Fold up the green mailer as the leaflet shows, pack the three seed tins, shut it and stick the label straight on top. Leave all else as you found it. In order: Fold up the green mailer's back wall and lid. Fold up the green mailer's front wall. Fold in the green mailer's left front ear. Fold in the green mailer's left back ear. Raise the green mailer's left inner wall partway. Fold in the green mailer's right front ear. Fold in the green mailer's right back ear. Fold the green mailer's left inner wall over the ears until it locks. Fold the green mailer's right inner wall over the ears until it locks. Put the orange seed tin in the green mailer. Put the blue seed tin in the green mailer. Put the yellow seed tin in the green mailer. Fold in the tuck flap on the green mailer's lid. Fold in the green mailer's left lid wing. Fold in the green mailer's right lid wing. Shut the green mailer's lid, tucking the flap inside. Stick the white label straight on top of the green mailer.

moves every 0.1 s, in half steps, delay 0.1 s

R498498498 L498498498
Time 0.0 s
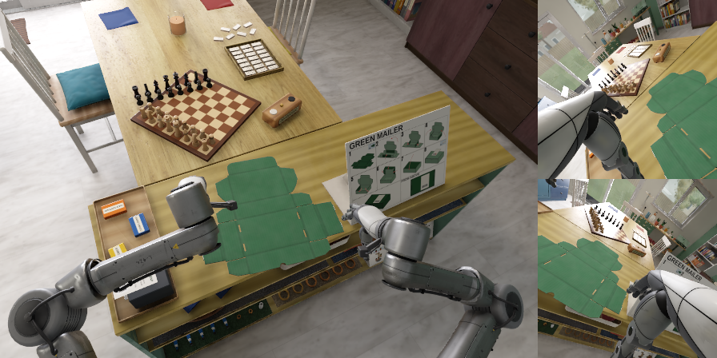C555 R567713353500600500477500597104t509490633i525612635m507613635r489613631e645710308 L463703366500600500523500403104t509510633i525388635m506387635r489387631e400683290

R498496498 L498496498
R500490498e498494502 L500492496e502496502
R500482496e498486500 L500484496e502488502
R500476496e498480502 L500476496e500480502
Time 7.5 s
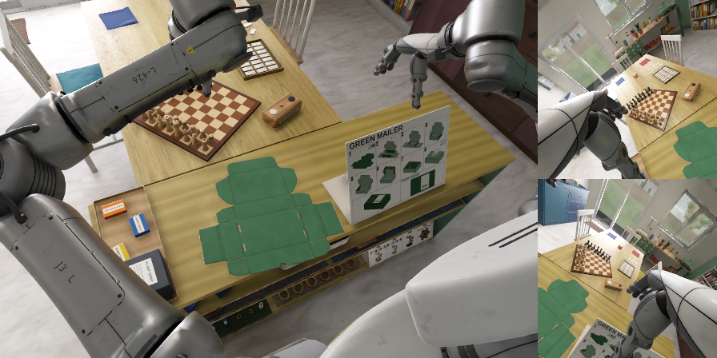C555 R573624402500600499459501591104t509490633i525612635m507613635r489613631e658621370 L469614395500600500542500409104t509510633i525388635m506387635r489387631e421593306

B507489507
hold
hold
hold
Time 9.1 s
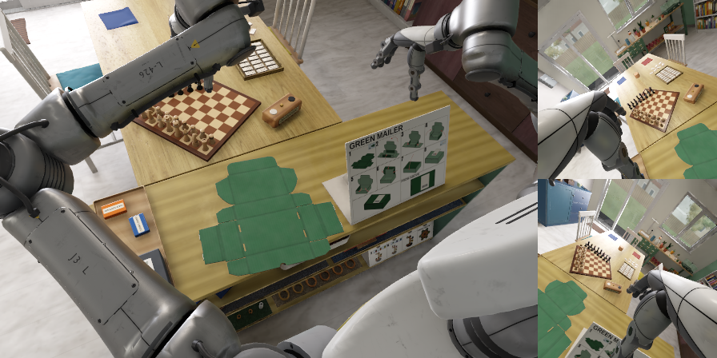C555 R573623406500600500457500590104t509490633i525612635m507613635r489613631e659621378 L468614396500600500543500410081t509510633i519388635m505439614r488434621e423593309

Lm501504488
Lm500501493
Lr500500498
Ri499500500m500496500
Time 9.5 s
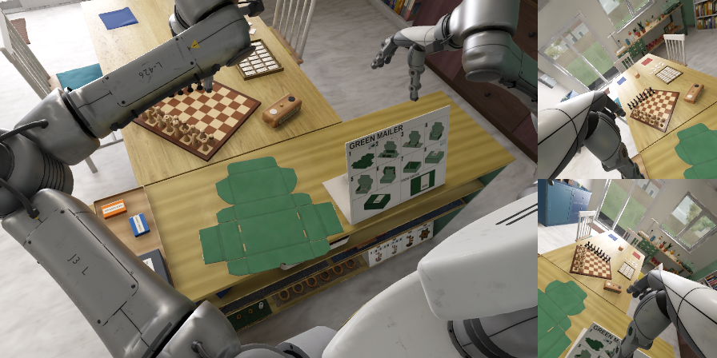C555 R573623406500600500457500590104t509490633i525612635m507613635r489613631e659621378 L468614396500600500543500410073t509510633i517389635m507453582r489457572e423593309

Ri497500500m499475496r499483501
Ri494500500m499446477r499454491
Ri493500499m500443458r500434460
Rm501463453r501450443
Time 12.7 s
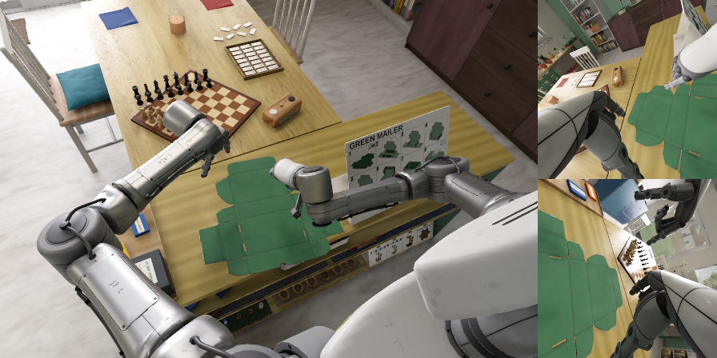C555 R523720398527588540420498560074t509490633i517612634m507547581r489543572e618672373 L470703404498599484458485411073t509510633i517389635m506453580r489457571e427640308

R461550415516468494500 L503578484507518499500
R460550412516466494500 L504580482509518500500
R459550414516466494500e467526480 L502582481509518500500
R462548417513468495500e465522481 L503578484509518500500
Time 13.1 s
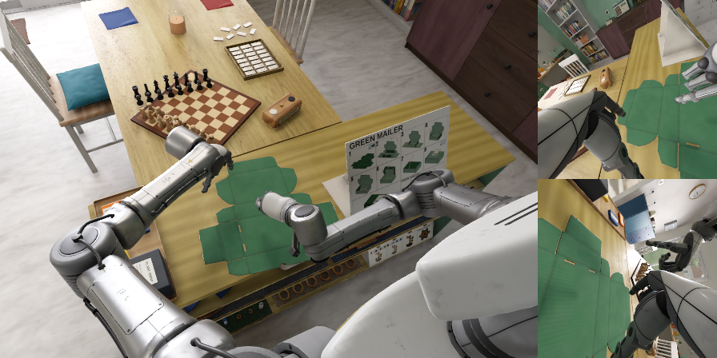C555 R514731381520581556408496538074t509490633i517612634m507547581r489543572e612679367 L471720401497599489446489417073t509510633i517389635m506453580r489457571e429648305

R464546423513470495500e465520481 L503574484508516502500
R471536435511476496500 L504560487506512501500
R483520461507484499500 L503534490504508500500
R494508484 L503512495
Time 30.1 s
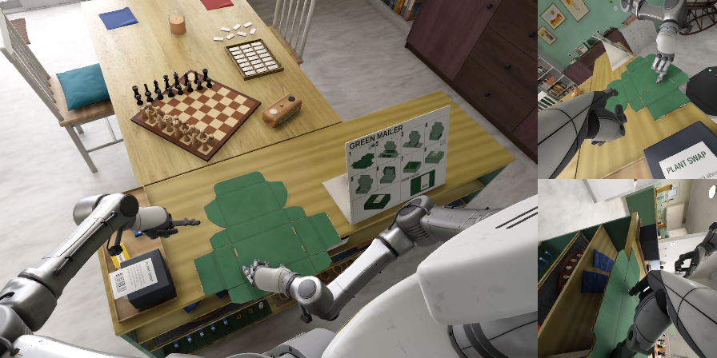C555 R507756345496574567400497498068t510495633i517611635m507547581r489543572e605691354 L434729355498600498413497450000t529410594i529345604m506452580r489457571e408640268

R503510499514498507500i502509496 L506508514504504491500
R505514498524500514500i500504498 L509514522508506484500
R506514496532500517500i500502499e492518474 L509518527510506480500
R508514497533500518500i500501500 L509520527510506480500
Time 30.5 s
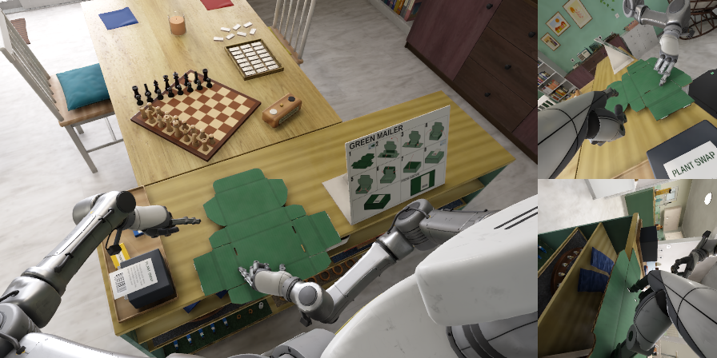C555 R507757344493567574400493497074t509493633i518619632m506547581r489543572e605693351 L434731358504600501412504453000t529410594i529346604m506452580r489457571e409644270

R504514500532500517500i501499500 L509520527510506480500
R506514501531500519500i501498501 L509518527510506480500
R505512503533500520500i501496502 L509520527510506480500
R505512503533500520500i501494502 L509520527510506480500
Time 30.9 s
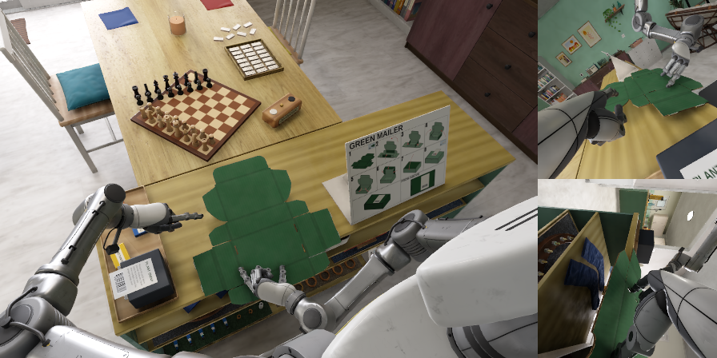C555 R507757344486546588402483493074t509493633i516620631m507547581r489543572e602697345 L437735363519598508412520457000t529410594i529346604m506452580r489457571e415653275

R503512504533500518500i502493503 L509520528510506480500
R505512504532500517500i502493503 L509520528511506481500
R505512504531500519500i502492503 L509520528511506481500
R504510506527500517500i502492503 L522520524508504484500
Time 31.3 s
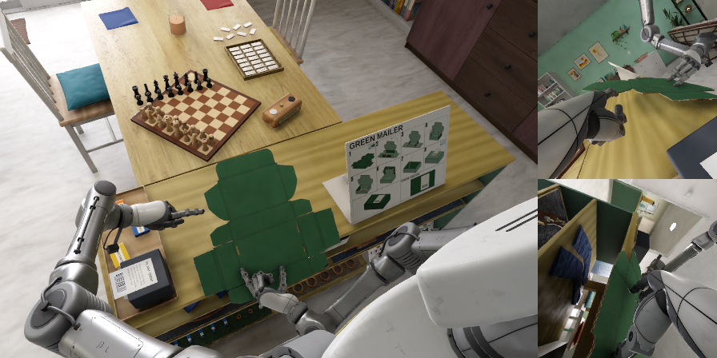C555 R507757343482522596404474488073t509493633i516617632m506547581r489543572e598700338 L439739370534593514414537464000t529410594i529346604m506452580r489457571e424661286

Ri501491503 L552518521503498488500e531514528
R503506508505500504500 L574516518503494495500
Ri502490503 L580516514502492496500
Ri502490503 L581516512502490496500
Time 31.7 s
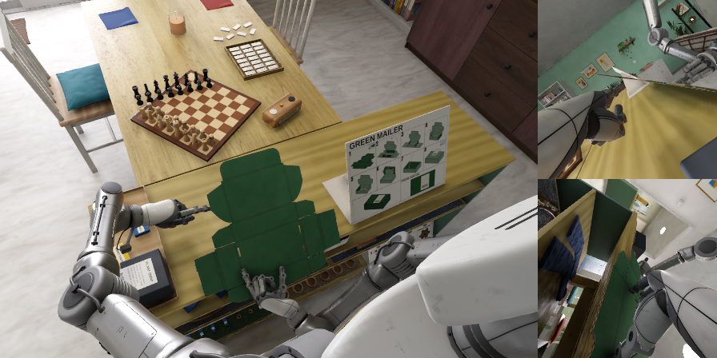C555 R507757343481508598406470484073t509493633i516616633m507547581r489543572e594702333 L448744374543589518418546465000t529410594i529346604m506452580r489457571e430665292

Ri502490503 L578516513502492496500
L563512512501494498500
Ri502491503 L540506508501496498500
Ri502490503 L521502503
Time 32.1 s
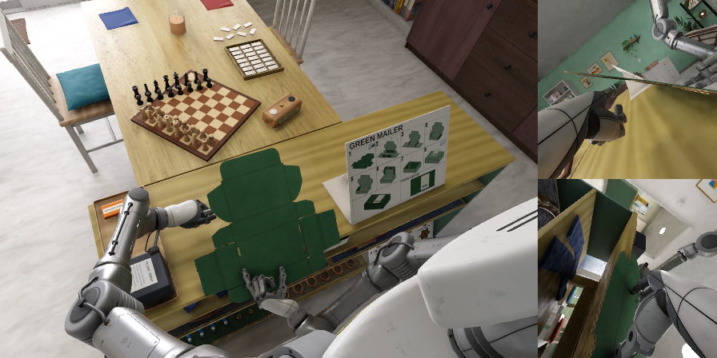C555 R507757343481508598406470484071t509492633i516613634m507547581r489543572e594702333 L463747377544588521421548462000t529410594i529346604m506452580r489457571e433671288

Ri503488503
Ri503488503
R504504511i503487503
hold
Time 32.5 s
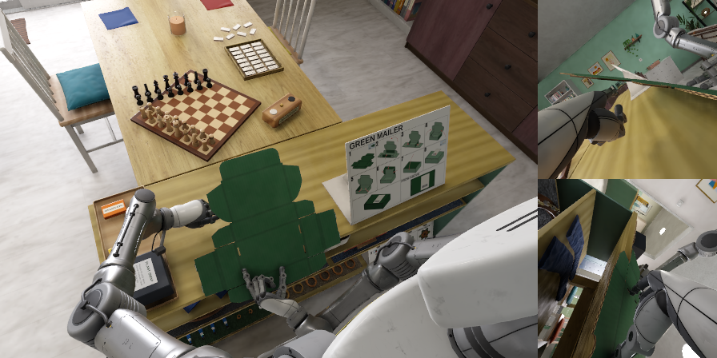C555 R507757343480508598406470484072t509492633i516612634m507547581r489543572e594702333 L465747378544587521422549461000t529410594i529346604m506452580r489457571e433672287

Ri502486504
R504504511497500501500 L503498499e497494501
R504504511487500496500e506492520 L509496491501500498500e494496495
R504502511476500491500i502487503e518486535 L513492482502502496500
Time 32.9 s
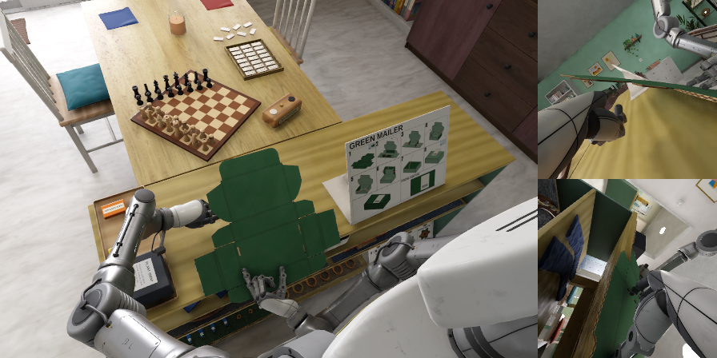C555 R507757343481508598406470484072t509491633i517611635m507547581r489543572e594702333 L465747378544587521422549461000t529410594i529346604m506452580r489457571e433671287

R503500512468500487500e528484540 L516492476502504496500
R505498513467502486500i503488503e528486538 L515490478502506496500i500501502
R504498515466502484500i505488503 L510498483500508500500i501503504
R501500516467502482500t500501500 L504508487499512506500i503504505
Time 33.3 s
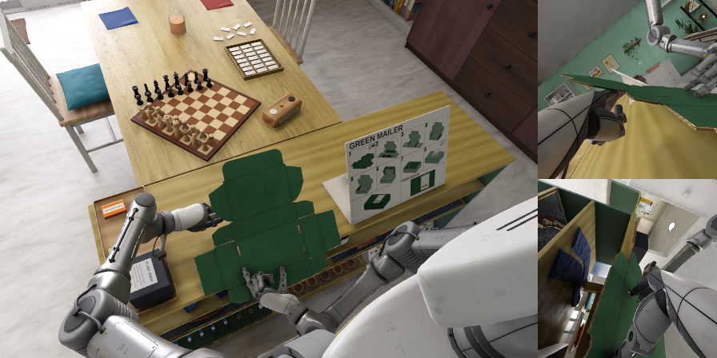C555 R507757343481529594404475489070t509493633i514611634m506547581r489543572e599699340 L468746374546586521422551463000t529410594i527346605m506452580r489457571e431671284

R501502516467504482500t500497500i507487503 L500512491498512508500i505502502
R502504519467506480500t499496500i508488504 L500512491497512510500i507498498
R501504521467506477500 L500518491496514513500i508494493
R499506520467504477500i510487504e506482529 L498522490497514516500i508492490
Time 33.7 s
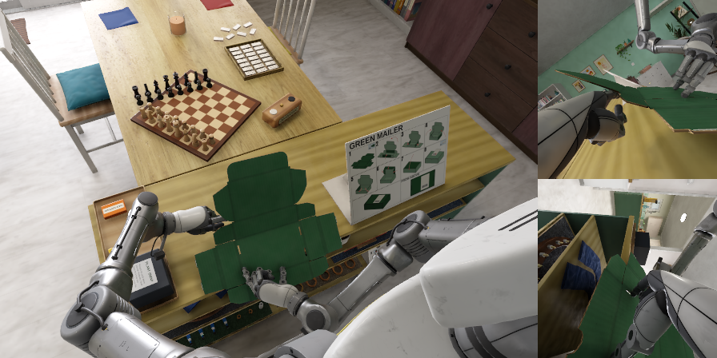C555 R507756342484551584402481492072t509491633i512611634m507547581r489543572e604696346 L468748371544589516417547468000t529410594i528349609m506452580r489457571e431670286

R500508518467504477500e501482529 L497526488496514518500
R501508516469504476500i510488503e499484526 L495526487497514521500i504497495
R504510511478504481500i510489503 L495524482494512526500i502497495
L496522476494508531500i500498496
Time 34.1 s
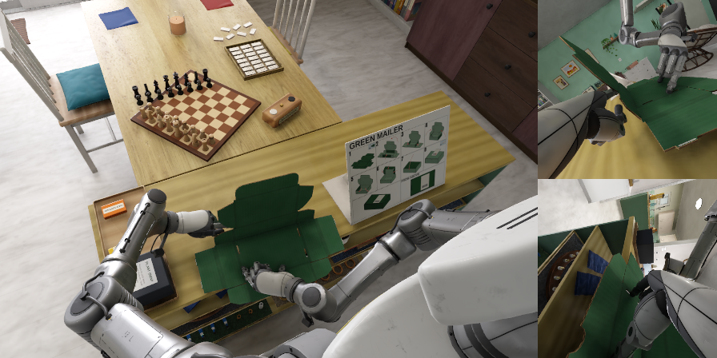C555 R506756344490570570401491495072t509490633i515609635m507547581r489543572e607692352 L467754369534594509410535474000t529410594i531343602m506452580r489457571e432669289

L498504472493506534500i498501501
Ri507489503 L500484471492504536500i499506508
L504474473493502537500i502506508e459442498
L507476472494502535500i506506508e464442505
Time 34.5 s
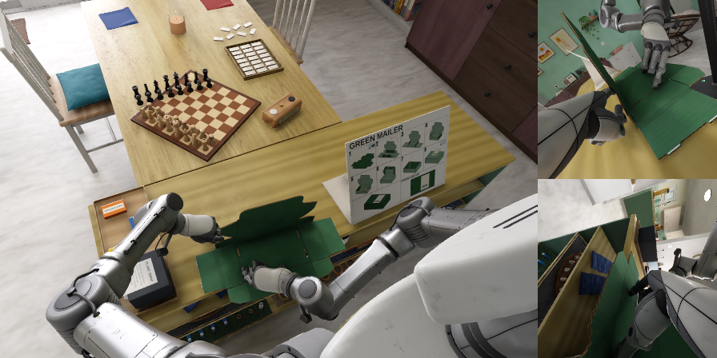C555 R506756344493573568400494497073t509489633i518609635m507547581r489543572e606692353 L465755364512599502404512475000t529410594i526341599m506452580r489457571e426663287

Ri505489503 L509480471493502534500i509507508
L510484469493500534500i509508509
Rt500501500 L510488469493498532500i508510510
Ri504489502 L509492471493496528500i506510510
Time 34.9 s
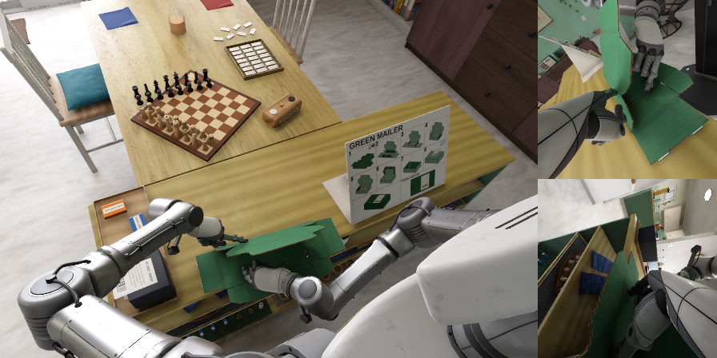C555 R506756344494573568400494497073t509489633i518609636m507547581r489543572e606692353 L465751359489599496404489474000t529410594i530344603m506452580r489457571e420652288

L506496478496496518500i504509509
Rt500502501 L503502484497500512500
Ri503489503 Li505508508
hold
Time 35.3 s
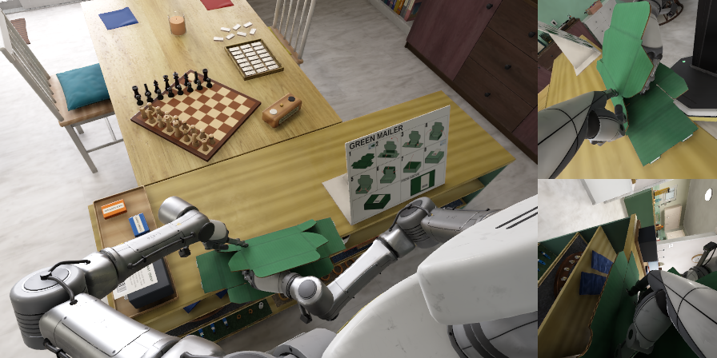C555 R506756344494573568400495497073t509489633i518609635m507547581r489543572e606692353 L466749355478597493407477470000t529410594i528345605m506452580r489457571e418650287

L501506494i507507507
Li508507506
Ri503489502 Li509507506
Li509506506
Rt500502500 L496510503500508500500
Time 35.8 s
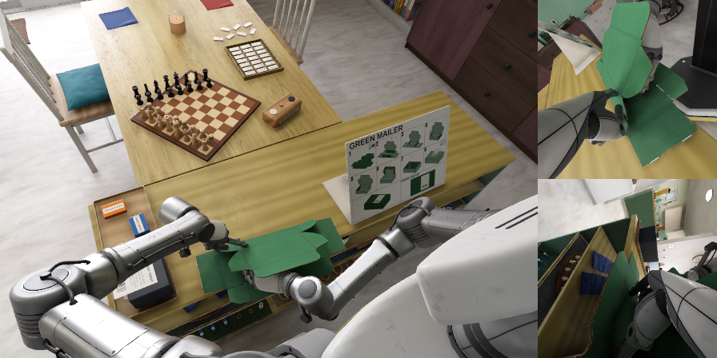C555 R506756344494574567400495496072t509489633i517609635m507547581r489543572e606692353 L466749355478597493407477470000t529410594i528345604m506452580r489457571e418650287

Rt500503501 L490518520504514487500
Ri503489503 L488522530508514475500i507508508
L489522532508510469500i504508508
L485524540508504469500i497506506
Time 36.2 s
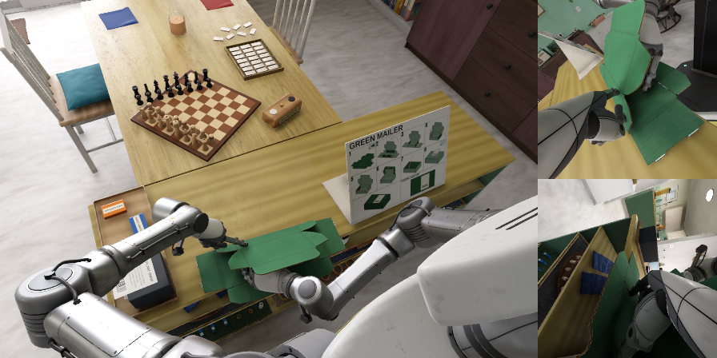C555 R506756344494574568400495496073t509490633i517609635m506547581r489543572e606692353 L465752359489599496404488474000t529410594i534346605m506452580r489457571e420652288

L483526554508502469500i491501501
L472514544506498478500i491496496
L456490514501492498500i492493492
R505510503499502497500i503489502 L439470484498486514500i499494494e460458477
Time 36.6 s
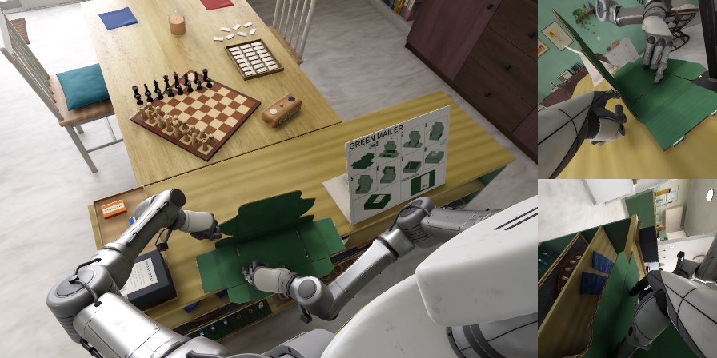C555 R506756344494574567400495496072t509489633i517609635m507547581r489543572e606692353 L462756368511599502404511475000t529410594i527350609m506452580r489457571e428661292

L430456466494482522500i503497497
L436452458492480521500i504500500
R507510503 L450448452493476519500
Ri503489503 L471446444496472513500i501501501
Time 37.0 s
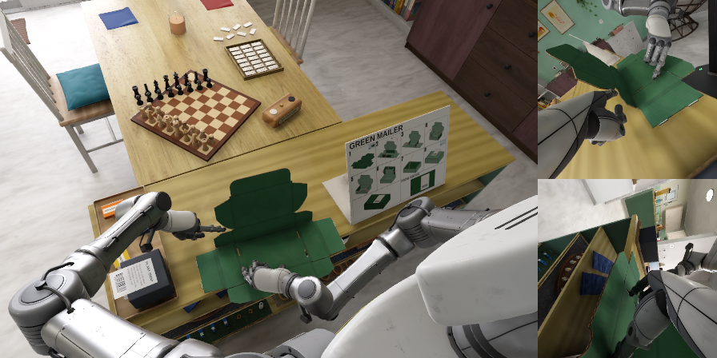C555 R506756344494574567400495496073t509489633i517609635m507547581r489543572e606692353 L448749362499600499407498464000t529410594i528344604m506452580r489457571e417651284

Rt501504501 L488442437497466507500
L501442434496464503500
L506446436496464503500
L506458450499472502500e480462444
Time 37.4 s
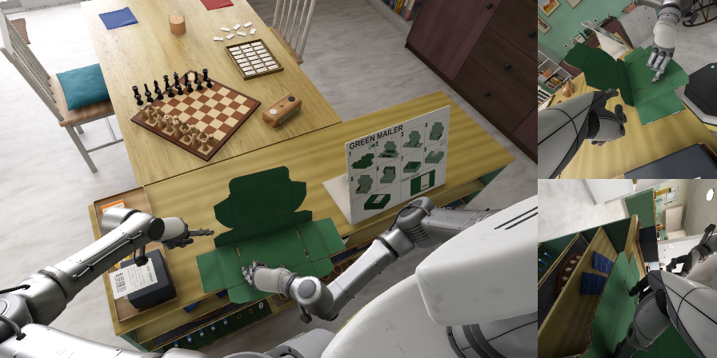C555 R506756344494574567400496496072t509489633i516609635m507547581r489543572e606692353 L443737350493600495418491443000t529410594i529345604m506452580r489457571e407637269

L505474471500484500500
L503490488498492499500
Rt501504501
Rt501505501
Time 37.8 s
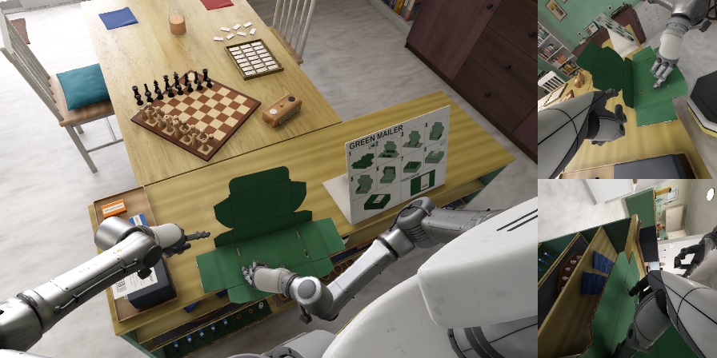C555 R506756344494574567400496496073t509489633i516609635m507547581r489543572e606692353 L444731343493600493427490433000t529410594i529345605m506452580r489457571e404632261

hold
hold
Rt501505501
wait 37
R507500503 L532504471511494492500t497512514i496514513
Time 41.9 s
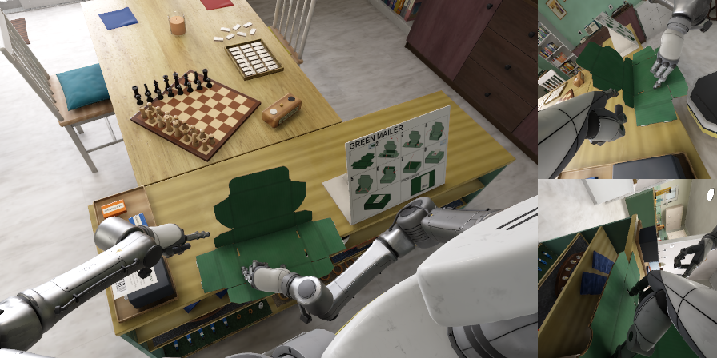C555 R506756344494574567400496496073t509489632i516609635m506547581r489543572e606692353 L444731343493599493427490432000t529410594i529345605m506452580r489457571e404632261

R507490503 L563510442519490484500t487557538i489558531
R506482501i502489502 L580514425521486479500t484574538i489553528
R506476501498500499500t500498500i501494501 L584514427524486478500t487564525i492535515
R513480515488498497500t500496500i499505499 L587522433523486480500t493543506i498508503
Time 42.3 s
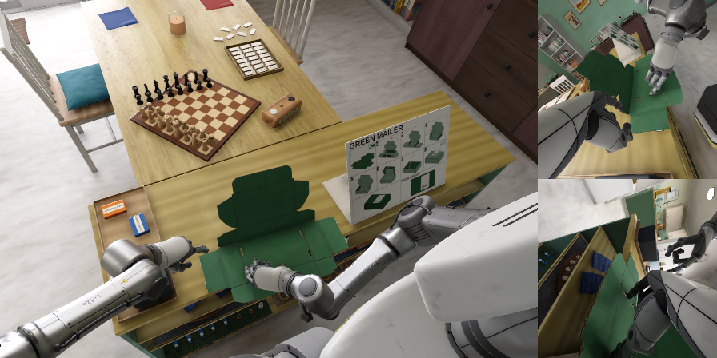C555 R507755344495574567400496497063t509494633i519599638m506547581r489543572e607691354 L454733334502600502431503428016t518453629i519390633m506453580r489457571e405637247

R522484528478494496500i498512498 L589528439521486484500t495528500i499497501
R529488536469490496500i498513497e539448563 L590534446520484485500t497520499i500493500
R533488538467490495500e540440566 L591536448519484487500t498515499i500491499
R531488537467490495500i499504499e536436559 L591536448519482487500t498509499
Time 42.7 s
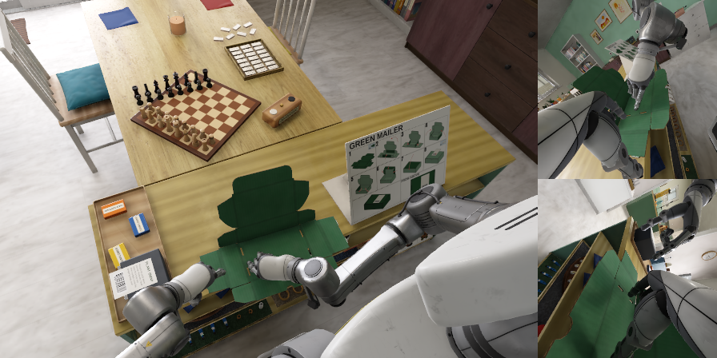C555 R511752349494583556400498493072t509490633i517608636m506547581r489543572e613685362 L472738322513598518440522423061t510501635i516394636m506453580r489457571e416658224

R529488536467490495500 L590536450519482487500t499506499
R531490537467490495500 L590538452519484489500
R531490537467490495500 L592538460519486489500t500501500
R531490537467490495500 L595538477519488489500
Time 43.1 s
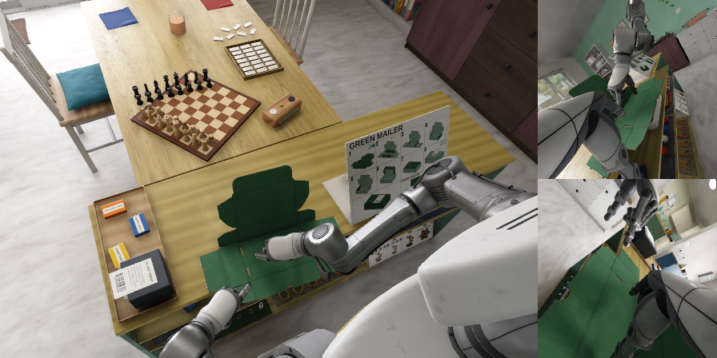C555 R517750355494594534401499486073t509490633i517611635m507547581r489543572e620671373 L491745313519593532452537420073t509510633i516389635m506453580r489457571e441677201

R530492539465490494500 L597540491520490490500
R530492539465490494500 L597540497520490490500
R529494536469490494500 L592544498520492492500
R519510525479494497500 L574556498520492492500
